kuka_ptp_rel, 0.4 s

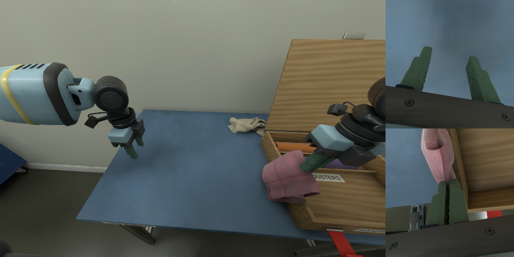R joints 146 66 -106 122 -71 85 55, 416 -280 148, 0 14 -99, 0 -99 -14, 2. L joints 142 47 -113 111 103 -79 -30, 477 226 95, 0 -1 -100, 100 0 0, 46. Torso joints 381. Base. Head 5 42. Camera 207 7 450, 74 6 -67, 9 -100 0

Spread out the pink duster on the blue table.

R: PTP_REL {A1 -1.63, A2 7.88, A3 0.63, A4 -2.71, A5 -0.11, A6 1.78, A7 -9.63}
R: GRIP(4.7)
